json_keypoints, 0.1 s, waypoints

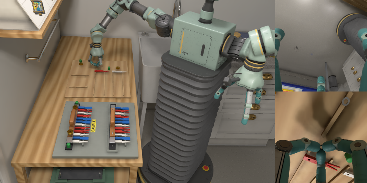R 96 -681 833, 0 0 -100, -64 77 0, 6, tips 0 -11 132, 10 6 132, -10 5 132. L 511 365 1260, 0 0 -100, 0 -100 0, 142, tips 0 82 147, 71 -41 147, -71 -41 147. Base. Camera 1352 494 1818, -69 -45 -57, -59 81 7
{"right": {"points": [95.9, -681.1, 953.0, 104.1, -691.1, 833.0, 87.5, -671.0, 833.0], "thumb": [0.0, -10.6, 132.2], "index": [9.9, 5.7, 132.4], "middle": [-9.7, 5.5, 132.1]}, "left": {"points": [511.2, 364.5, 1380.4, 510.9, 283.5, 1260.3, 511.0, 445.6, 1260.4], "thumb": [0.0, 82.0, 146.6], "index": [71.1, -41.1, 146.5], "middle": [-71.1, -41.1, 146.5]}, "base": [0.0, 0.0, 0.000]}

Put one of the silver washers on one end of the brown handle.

{"right": {"points": [142.3, -628.1, 964.5, 149.1, -636.0, 844.5, 135.5, -620.2, 844.5], "thumb": [0.0, -7.7, 130.3], "index": [5.9, 3.1, 129.6], "middle": [-5.8, 3.7, 129.6]}, "left": {"points": [511.2, 366.1, 1380.0, 511.0, 284.9, 1260.1, 511.0, 447.0, 1259.9]}, "base": [-0.1, -0.3, 0.000]}
